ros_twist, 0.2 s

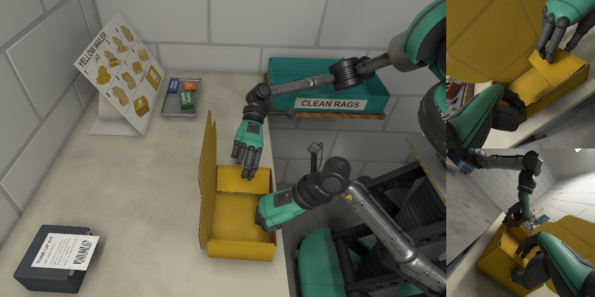R 494 -55 68, 21 42 -89, 0 90 43, 32, tips 15 22 124, 24 70 125, 6 68 124, -10 40 65, -22 39 59. L 433 97 55, -9 0 -100, -100 3 9, 0, tips 14 -40 124, 22 -52 124, 6 -52 125, -10 -43 56, -22 -42 51. Base. Camera 545 483 670, 2 -72 -69, -100 -4 2

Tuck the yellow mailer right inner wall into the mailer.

right_twist: {linear: {x: -0.005, y: 0.005, z: -0.037}, angular: {x: -0.51, y: -0.46, z: -0.13}}
right_gripper: {position: 0.014}
right_thumb: {thumb_x: 0.000, thumb_y: 0.000, thumb_z: 0.000}
right_index: {index_x: 0.000, index_y: 0.000, index_z: 0.000}
right_middle: {middle_x: 0.000, middle_y: 0.000, middle_z: 0.000}
right_ring: {ring_x: 0.000, ring_y: 0.000, ring_z: -0.005}
right_little: {little_x: 0.005, little_y: 0.000, little_z: -0.007}
left_twist: {linear: {x: 0.000, y: 0.000, z: -0.003}, angular: {x: 0.00, y: 0.00, z: 0.00}}
left_gripper: {position: 0.000}
left_thumb: {thumb_x: 0.000, thumb_y: 0.000, thumb_z: 0.000}
left_index: {index_x: 0.000, index_y: 0.000, index_z: 0.000}
left_middle: {middle_x: 0.000, middle_y: 0.000, middle_z: 0.000}
left_ring: {ring_x: 0.000, ring_y: 0.000, ring_z: 0.000}
left_little: {little_x: 0.000, little_y: 0.000, little_z: 0.000}
cmd_vel: {linear: {x: 0.000, y: 0.000}, angular: {z: 0.00}}
